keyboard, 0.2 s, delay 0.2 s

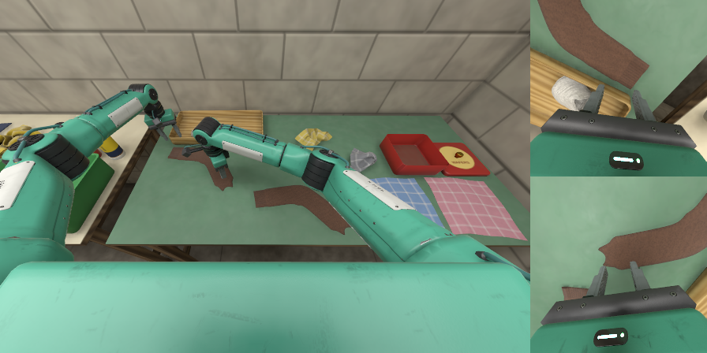R -180 584 442, 0 100 1, -46 0 89, 43. L -431 565 634, 8 100 4, -95 9 -29, 53. Base. Head 0 54. Camera 661, 0 82 58, 100 0 0

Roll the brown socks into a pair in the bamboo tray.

R> f4 z4 L> a2 f10 s7 e6 j2
